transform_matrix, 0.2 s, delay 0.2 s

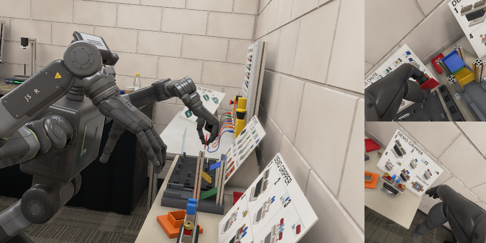R 361 -449 296, 0 0 -100, 100 0 0, 96, tips 15 -12 123, 21 106 124, 4 106 125, -13 107 122, -28 104 102. L 510 139 203, 1 0 -100, -100 2 -1, 0, tips 15 -37 123, 24 -51 125, 6 -50 125, -10 -43 56, -22 -42 51. Base. Camera 511 -1090 524, -8 98 -20, 99 10 10
right matrix: 0.000 1.000 -0.002 0.361 1.000 0.000 0.001 -0.449 0.001 -0.002 -1.000 0.296; gripper: 0.096; thumb: 0.015 -0.012 0.123; index: 0.021 0.106 0.124; middle: 0.004 0.106 0.125; ring: -0.013 0.107 0.122; little: -0.028 0.104 0.102
left matrix: -0.021 -1.000 0.012 0.510 -1.000 0.021 -0.005 0.139 0.004 -0.013 -1.000 0.203; gripper: 0.000; thumb: 0.015 -0.037 0.123; index: 0.024 -0.051 0.125; middle: 0.006 -0.050 0.125; ring: -0.010 -0.043 0.056; little: -0.022 -0.042 0.051
base: 0.000 0.000 0.000

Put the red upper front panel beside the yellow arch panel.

right matrix: 0.000 1.000 -0.001 0.361 1.000 0.000 0.001 -0.449 0.001 -0.001 -1.000 0.296
left matrix: -0.021 -1.000 0.024 0.505 -1.000 0.021 -0.007 0.057 0.006 -0.024 -1.000 0.247; thumb: 0.016 -0.045 0.121; index: 0.023 -0.047 0.123; middle: 0.006 -0.046 0.122; ring: -0.011 -0.042 0.056
